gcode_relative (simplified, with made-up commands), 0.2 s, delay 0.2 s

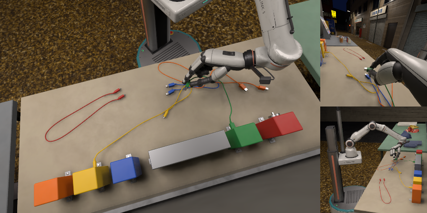R 573 -328 931, -10 -57 -81, -88 -34 35, 0, tips 34 73 169, 33 102 183, 9 61 105, -14 57 94, -30 55 84. Base. Camera 743 -599 1510, -28 16 -94, 60 80 -4

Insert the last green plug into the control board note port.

G91 G1 X10.8 Y0.5 Z5.4
M100 (base) -0.2 -0.3 0.0
